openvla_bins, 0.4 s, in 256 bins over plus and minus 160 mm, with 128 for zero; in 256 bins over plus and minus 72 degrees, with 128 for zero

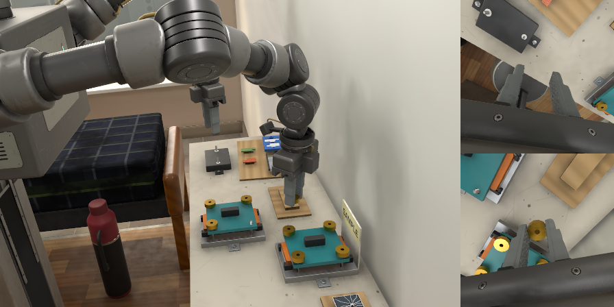R 136 92 934, 2 88 48, 59 -40 70, 23. L -48 -73 1160, 8 90 43, 43 36 -83, 36. Camera 592, -8 -89 -44

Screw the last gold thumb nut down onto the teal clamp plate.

109 131 124 121 50 90 0 128 126 130 128 128 128 83
